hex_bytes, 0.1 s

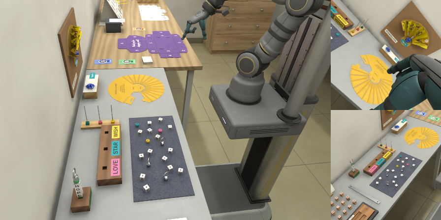R 140 379 1022, 0 100 0, -99 0 -15, 60, tips 13 -10 103, 13 88 104, 5 37 63. Camera 665, 3 60 80, 100 -5 0

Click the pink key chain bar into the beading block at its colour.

84B89F8667FB82C80058780183F8068017B7807800800800
